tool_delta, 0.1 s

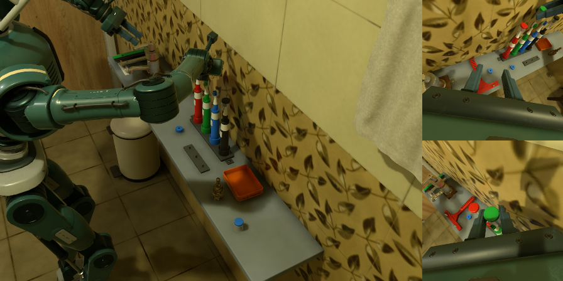R -4 738 1156, 15 64 76, 98 1 -20, 26. L -259 718 1328, 76 64 -10, -13 0 -99, 40. Camera 1003, 0 67 74, 100 0 0

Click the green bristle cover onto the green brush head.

R488495499500500500474 L500500500
